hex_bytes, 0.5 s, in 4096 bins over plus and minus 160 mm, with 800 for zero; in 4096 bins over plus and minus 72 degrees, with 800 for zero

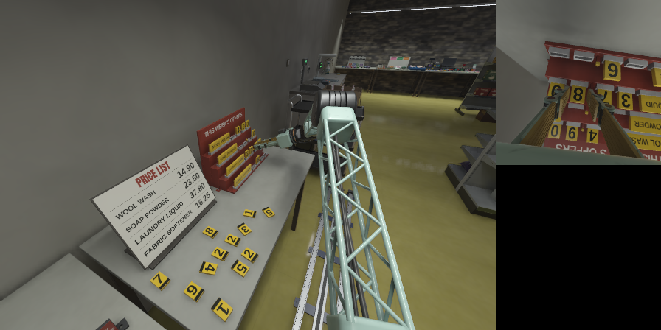R 78 574 1172, -80 44 41, -46 0 -89, 48. Base. Head -23 32. Camera 689, 0 53 85, 100 0 0

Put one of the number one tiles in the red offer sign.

7EA93B6417FD8907F0BA9800800800800800
